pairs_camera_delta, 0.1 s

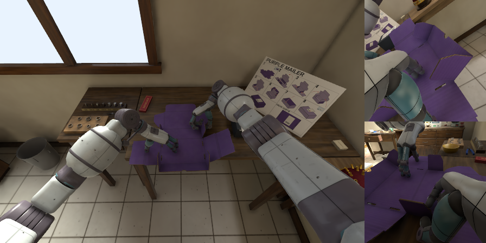R 108 47 914, 2 97 25, -100 3 -3, 12, tips 24 35 133, 26 81 135, 8 54 93. L -109 144 816, 1 65 76, -100 3 -1, 119, tips 21 13 151, 30 -130 153, 6 -131 154. Base. Head 0 49. Camera 728, 0 -66 -75

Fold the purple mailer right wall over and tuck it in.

R: position x=+0 y=+0 z=+1 rotation rx=-0.1 ry=+0.0 rz=+0.0 grip=-3 thumb thumb_x=+0 thumb_y=+1 thumb_z=+0 index index_x=+0 index_y=-5 index_z=+0 middle middle_x=+0 middle_y=+0 middle_z=+0 | L: position x=+0 y=+6 z=+6 rotation rx=-0.7 ry=-1.6 rz=+1.6 thumb thumb_x=+1 thumb_y=+0 thumb_z=+0 index index_x=+0 index_y=+0 index_z=+0 middle middle_x=-1 middle_y=-3 middle_z=+1 | base forward=+0 left=+0 turn_left=+0.0
